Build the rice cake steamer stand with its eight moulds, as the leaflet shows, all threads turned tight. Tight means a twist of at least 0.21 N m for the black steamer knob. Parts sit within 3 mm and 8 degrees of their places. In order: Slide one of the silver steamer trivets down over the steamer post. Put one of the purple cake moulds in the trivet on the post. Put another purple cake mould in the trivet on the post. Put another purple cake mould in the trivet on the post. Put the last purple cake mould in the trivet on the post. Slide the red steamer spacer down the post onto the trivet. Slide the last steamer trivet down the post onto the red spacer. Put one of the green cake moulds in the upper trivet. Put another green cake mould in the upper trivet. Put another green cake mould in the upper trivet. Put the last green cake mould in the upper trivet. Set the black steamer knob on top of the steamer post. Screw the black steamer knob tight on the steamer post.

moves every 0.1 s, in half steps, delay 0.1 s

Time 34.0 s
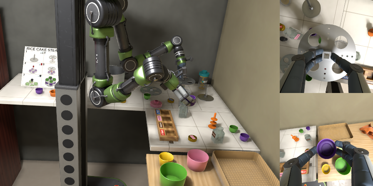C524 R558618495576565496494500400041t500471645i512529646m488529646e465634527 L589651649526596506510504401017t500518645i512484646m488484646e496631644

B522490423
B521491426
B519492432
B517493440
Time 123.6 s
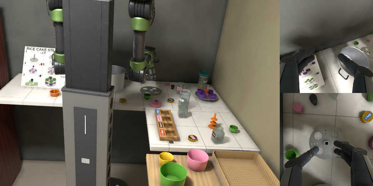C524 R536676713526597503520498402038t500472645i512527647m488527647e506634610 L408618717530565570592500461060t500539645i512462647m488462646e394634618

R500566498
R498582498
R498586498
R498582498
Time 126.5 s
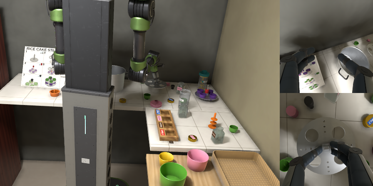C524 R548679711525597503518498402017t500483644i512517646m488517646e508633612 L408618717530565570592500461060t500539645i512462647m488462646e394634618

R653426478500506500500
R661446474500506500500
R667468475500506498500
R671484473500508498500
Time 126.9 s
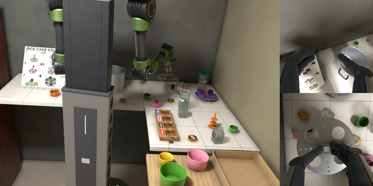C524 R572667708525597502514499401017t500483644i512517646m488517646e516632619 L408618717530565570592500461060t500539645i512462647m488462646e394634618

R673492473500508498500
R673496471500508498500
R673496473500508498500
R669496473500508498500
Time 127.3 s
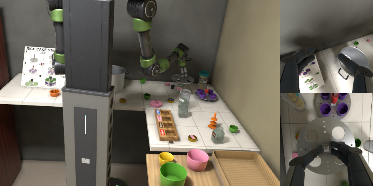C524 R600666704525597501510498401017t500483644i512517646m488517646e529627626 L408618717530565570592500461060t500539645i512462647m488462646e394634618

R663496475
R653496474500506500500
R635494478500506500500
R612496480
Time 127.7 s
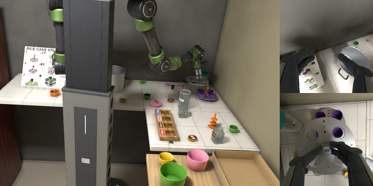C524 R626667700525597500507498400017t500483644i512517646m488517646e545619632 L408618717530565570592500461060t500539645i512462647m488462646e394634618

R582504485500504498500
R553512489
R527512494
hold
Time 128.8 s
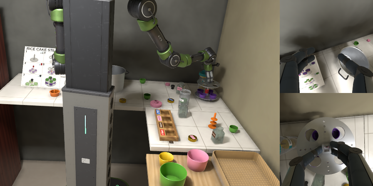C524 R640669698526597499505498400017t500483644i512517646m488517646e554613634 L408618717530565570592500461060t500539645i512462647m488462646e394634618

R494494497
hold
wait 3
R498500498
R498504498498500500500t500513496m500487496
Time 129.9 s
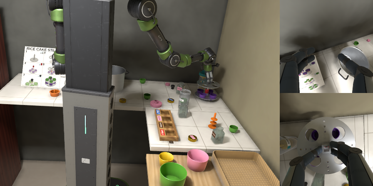C524 R640671698526597497504496400017t500483644i512517646m488516646e554613634 L408618717530565570592500461060t500539645i512462647m488462646e394634618

R500510498
R498512498
R498512498
R496512498
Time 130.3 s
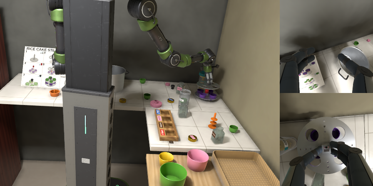C524 R640673698526597496504495400017t500483645i512517646m488516646e554613635 L408618717530565570592500461060t500539645i512462647m488462646e394634618

R498510498
R496512498
R496512498
R498512498500498500500
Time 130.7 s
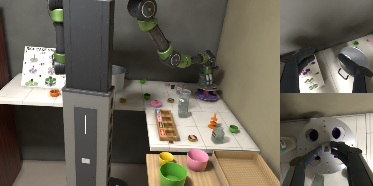C524 R640675698526597496504495400017t500483645i512517646m488516646e554613635 L408618717530565570592500461060t500539645i512462647m488462646e394634618

R498512498
R498512498500496500500
R496512498
R496512498500496500500
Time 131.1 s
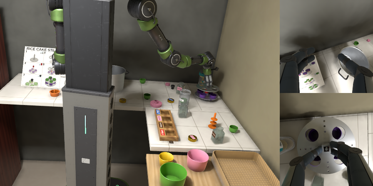C524 R640678698526597497505495400017t500483645i512517646m488516646e555612635 L408618717530565570592500461060t500539645i512462647m488462646e394634618

R496512498
R498508498
R498504498500498500500
hold
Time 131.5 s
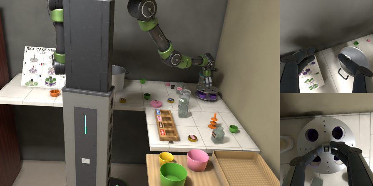C524 R640680698526597497506495400017t500483645i512517646m488516646e555612635 L408618717530565570592500461060t500539645i512462647m488462646e394634618

hold
hold
Rt500510496i500492497m500491496
Rt500503499i500498499m500497499
Rt500499500i500501500m500501500
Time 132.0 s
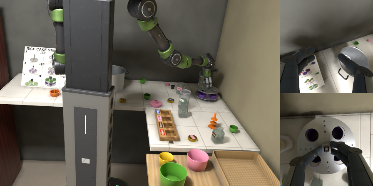C524 R640680698526597497507495400017t500483645i512517646m488517646e555612635 L408618717530565570592500461060t500539645i512462647m488462646e394634618

R498494500t500498500i500502500m500502500
R498478500t500497500i500503500m500503500
R498460500t500496500i500504500m500505500
R496436498t500494500i500505500m500506500
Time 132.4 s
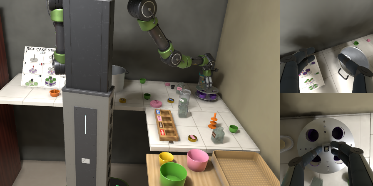C524 R640678698526597497507495400024t500479645i512520646m488520647e555612635 L408618717530565570592500461060t500539645i512462647m488462646e394634618

R496426498
R496440496t500497501
hold
Ri500501500
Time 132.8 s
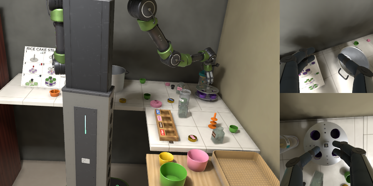C524 R640669698526597497507495400033t500474645i512524646m488525647e554613635 L408618716530565570592500461060t500539645i512462647m488462646e394634618

Rt500499500
R498496500
hold
hold
R475498506500494498500t500496500i500505500m500505500
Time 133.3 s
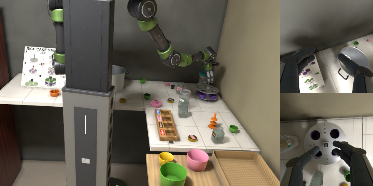C524 R640669698526597497507495400034t500474645i512525646m488525647e554612635 L408618717530565570592500461060t500539645i512462647m488462646e394634618

R450498516502488496500t500488500i500513500m500513500
R419500529503480494500t500488500
R398500539503474492500
R375502549503468490500
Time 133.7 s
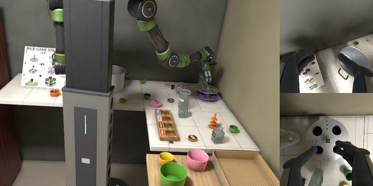C524 R633669701528596500514496401055t500463646i512535646m488535647e547617633 L408618716530565570592500461060t500539645i512462647m488462646e394634618

R358502555503464490500
R346504558505460490500
R342504560505460490500
R338504562507458491500
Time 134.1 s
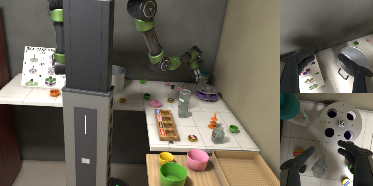C524 R611669710532594507533496406059t500461645i512537646m488537647e534625630 L408618717530565570592500461060t500539645i512462647m488462646e394634618

R338504562507458491500
R338504562507458491500
R338504562507458491500
R340504562509458491500
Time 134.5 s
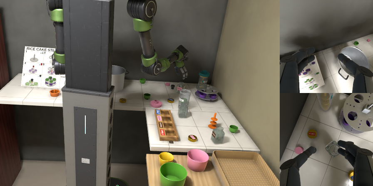C524 R586670721535592518553496415059t500461645i512537646m488537647e522629627 L408618717530565570592500461060t500539645i512462647m488462646e394634618

R340504562509458493500
R340506562511458493500
R340504562511458493500
R340506562510458495500
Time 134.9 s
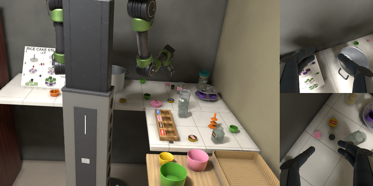C524 R560671731534589530571497429059t500461645i512537646m488537647e515630625 L408618717530565570592500461060t500539645i512462647m488462646e394634618

R342504562510458495500
R348504559510460497500
R359506553510462497500
R377512547510468497500
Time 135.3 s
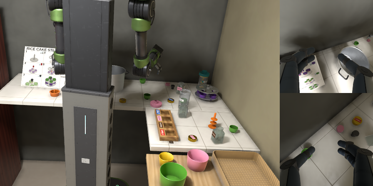C524 R536672741529586542584497447059t500461645i512537646m488537647e511631626 L408618717530565570592500461060t500539645i512462647m488462646e394634618

R402520537508474499500
R436532524506482499500
R465536513
R486530503
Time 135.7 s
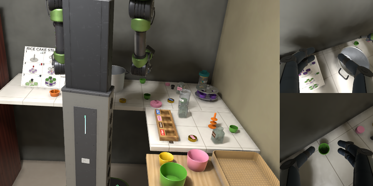C524 R520676748524584549591498459059t500461645i512537646m488537647e509630628 L407618717530565570592500461060t500539645i512462647m488462646e394634618

hold
hold
hold
hold
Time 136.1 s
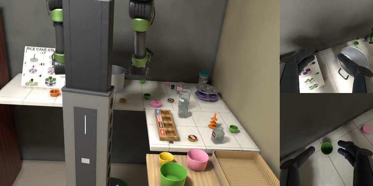C524 R519679748523584549592498460059t500461645i512537646m488537647e509630628 L408618717530565570592500461060t500539645i512462647m488462646e394634618

hold
hold
R502500498
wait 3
R502522500
R502546502
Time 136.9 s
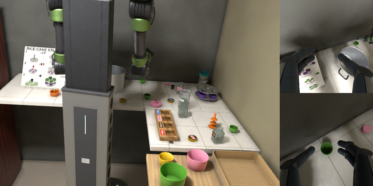C524 R520679748523584549591498460059t500461645i512537646m488537647e509630628 L408618717530565570592500461060t500539645i512462647m488462646e394634618

R502572502
R502582502
R500578500
R500562498
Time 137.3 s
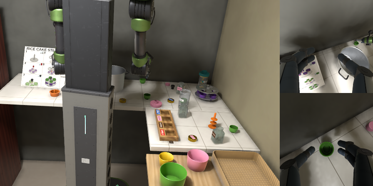C524 R520690749523584549592498460059t500461645i512537646m488537647e509629630 L408618717530565570592500461060t500539645i512462647m488462646e394634618

R500538498500500500500
R500520496
hold
hold
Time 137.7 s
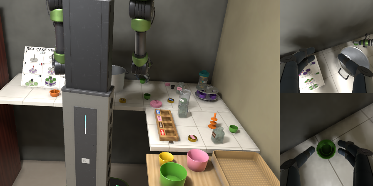C524 R520696749523584549591498460059t500461645i512537646m488537647e509629631 L408618717530565570592500461060t500539645i512462647m488462646e394634618

hold
hold
R498498498t500508500i500492500m500492500
R496496498t500502500i500499500m500499500
Rt500506499i500496500m500496499
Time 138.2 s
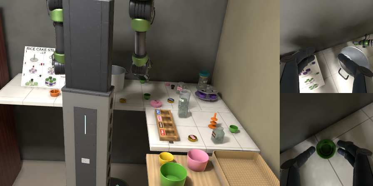C524 R520697749523584549591498460051t500465646i512534646m488534647e509629631 L408618717530565570592500461060t500539645i512462647m488462646e394634618

Rt500505500i500495500m500495500
R498498498i500495500m500495500
Rt500504500i500495500m500496500
Rt500501500i500500501m500499500
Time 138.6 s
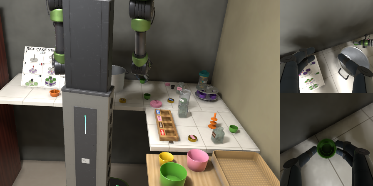C524 R519696749523584549591498460045t500469645i512531646m488530646e509629631 L408618717530565570592500461060t500539645i512462647m488462646e394634618

R500496498t500504499i500497500m500497500
R502476498t500509498i500494499m500494499
R508452497500502500500t500511497i500491498m500492498
R532430497498510500500
R563420494496520500500t500510498i500490498m500491498
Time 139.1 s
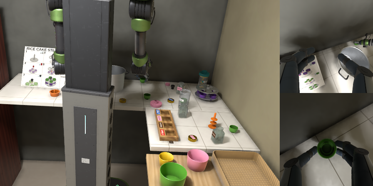C524 R520692749523584549591498459042t500471645i512530647m488529646e509630630 L408618717530565570592500461060t500539645i512462647m488462646e394634618

R599420493496532500500
R627422489494540497500
R646430485494546497500
R657438478494550497500
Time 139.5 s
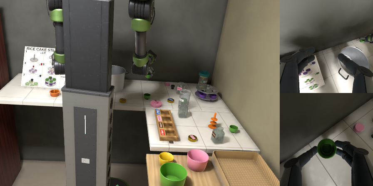C524 R535680748531585542583497445041t500471645i512530647m488529646e512629631 L407618717530565570592500461060t500539645i512462647m488462646e394634618

R661448470494552497500
R664456463496554498500
R665460457496554498500
R663466448498556498500
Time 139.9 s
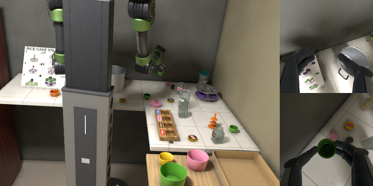C524 R561672743542586529565494424041t500471645i512530647m488529646e518628633 L408618717530565570592500461060t500539645i512462647m488462646e394634618

R662468442500556498500
R658470436500556498500
R657472428502556498500
R654474423502556498500
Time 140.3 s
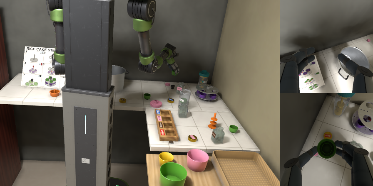C524 R587667734549586515539494408041t500471645i512530647m488529646e524626635 L408618717530565570592500461060t500539645i512462647m488462646e394634618

R650484415504556496500
R647492411504556496500
R637504408504552496500
R627514411504548496500
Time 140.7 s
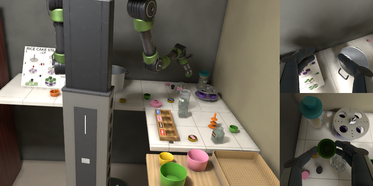C524 R611665721552585501509496401041t500471645i512530647m488529646e531624635 L408618717530565570592500461060t500539645i512462647m488462646e394634618

R603530425505540494500
R578542439504532496500
R548550460502520496500
R524548480
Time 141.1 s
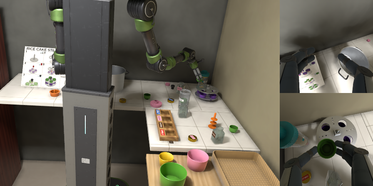C524 R628670709553584491487498401041t500471645i512530647m488529646e536622634 L408618716530565570592500461060t500539645i512462647m488462646e394634618

R507534491
hold
hold
hold
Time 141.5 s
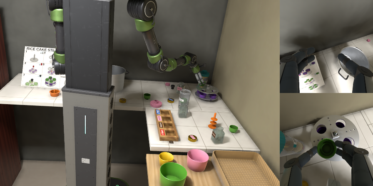C524 R630676707553584490484498401041t500471645i512530647m488529646e536622634 L408618717530565570592500461060t500539645i512462647m488462646e394634618

hold
hold
R498498500
hold
hold
R498498498
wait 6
R496502498
R494506497
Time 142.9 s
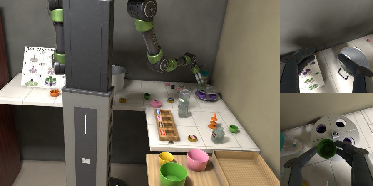C524 R630676707553584490485498401041t500471645i512530647m488529646e536622634 L408618717530565570592500461060t500539645i512462647m488462646e394634618

R494510497
R496512498
R496512498
R496510498500502500500
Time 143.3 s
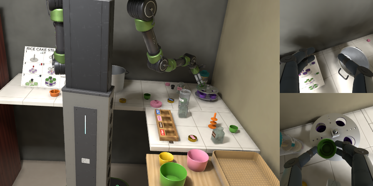C524 R629678707553584490485498401041t500471645i512530647m488529646e536622634 L408618717530565570592500461060t500539645i512462647m488462646e394634618

R496506498
hold
R498500498
hold
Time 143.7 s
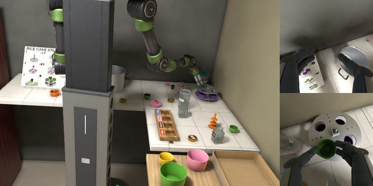C524 R629679707553584490484498401041t500471645i512530647m488529646e536622634 L408618717530565570592500461060t500539645i512462647m488462646e394634618

hold
Rt500507499i500493498m500494499
Rt500502500i500497500m500498500
Rt500499500i500501500m500501500
R498494498t500498500i500503500m500502500
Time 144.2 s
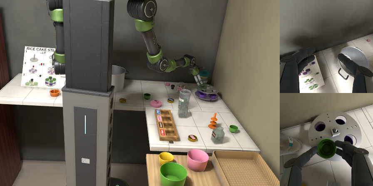C524 R629680707553584490484498401043t500470645i512530647m488530647e536622634 L408618717530565570592500461060t500539645i512462647m488462646e394634618

R498482498t500497500i500504500m500504500
R498464498t500496500i500504500m500504500
R498446498t500495500m500504500
R498434498
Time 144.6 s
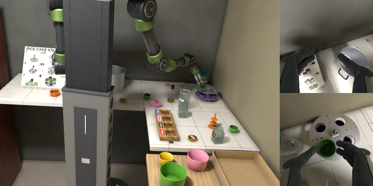C524 R629675707553584490484498401051t500466645i512534647m488534646e536623634 L408618717530565570592500461060t500539645i512462647m488462646e394634618

R498446498
hold
hold
hold
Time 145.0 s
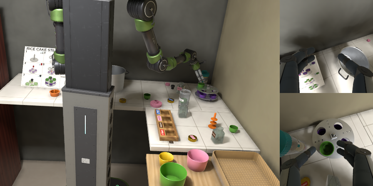C524 R629669707553584490484498401054t500464645i512535647m488535646e536623634 L408618716530565570592500461060t500539645i512462647m488462646e394634618

hold
R475498490500494500500t500497500i500503500m500503500
R449500481500490500500
R414502470500484500500
R391502464500480500500
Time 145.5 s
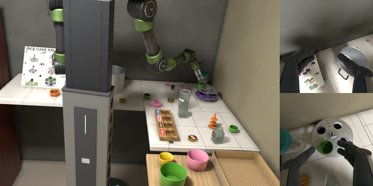C524 R625669706553584491487498401058t500461645i512537647m488537646e531626630 L408618717530565570592500461060t500539645i512462647m488462646e394634618

R367502456500476500500
R350502450500472500500
R338504445500470500500
R332506445498470500500
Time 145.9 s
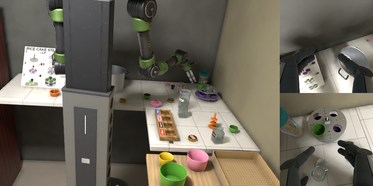C524 R604670700554584499500498400060t500461645i512538647m488537646e516632615 L408618716530565570592500461060t500539645i512462647m488462646e394634618

R330506444500470500500
R328506444500468500500
R328506442500468502500
R330506443500468502500
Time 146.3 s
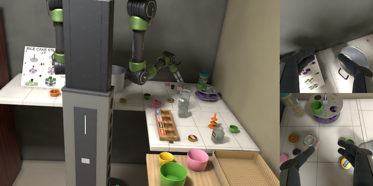C524 R577671691554584508517498401060t500461645i512538647m488537646e500634596 L408618717530565570592500461060t500539645i512462647m488462646e394634618

R330506443500468502500
R332506445500468500500
R338506445500470500500
R348506448500472500500
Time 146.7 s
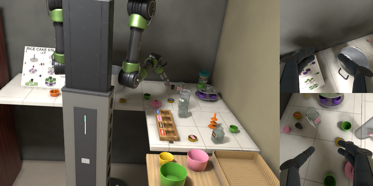C524 R551672683552584517534498406060t500461645i512538647m488537646e494629575 L407618717530565570592500461060t500539645i512462647m488462646e394634618

R369514456500476502500
R393522464500480502500
R428534475500486502500
R459540486
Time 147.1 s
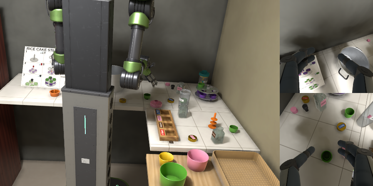C524 R530674676549584523546498411060t500461645i512538647m488537646e500625562 L407618716530564570592500461060t500539645i512462647m488462646e394634618

R483534492
R494520497500498500500
hold
hold
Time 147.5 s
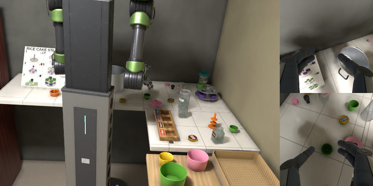C524 R527679675549584524548498412060t500461645i512538647m488537646e501624561 L408618717530565570592500461060t500539645i512462647m488462646e394634618

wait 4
R502500498
hold
hold
hold
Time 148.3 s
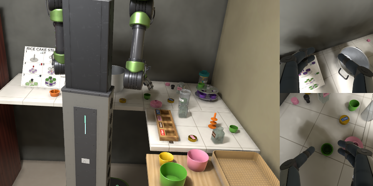C524 R527679675549584524548498412060t500461645i512538647m488537646e501624561 L408618717530565570592500461060t500539645i512462647m488462646e394634618

R498524498
R498548498502500500500
R498572498
R498582498
